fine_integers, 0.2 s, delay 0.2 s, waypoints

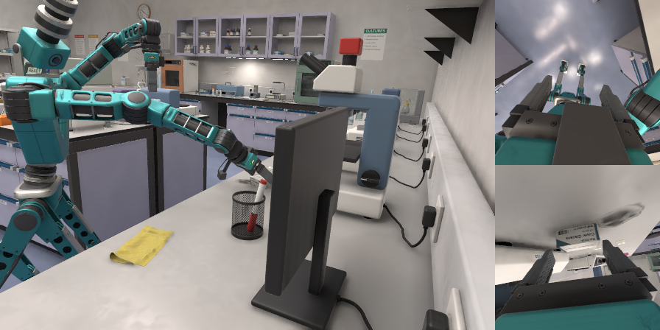R 760 -290 44, 72 26 -64, -34 94 0, 91. L 410 -11 316, 0 0 -100, 0 -100 0, 94. Camera 363 -1320 388, 31 91 -27, 95 -30 5
76006,-28981,4395,-3909,22387,1834,9095,41001,-1137,31631,31405,26,9,9400

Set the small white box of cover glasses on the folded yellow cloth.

76562,-28991,2690,-3966,22374,1829,9095,40992,-1135,31635,31407,27,8,9400
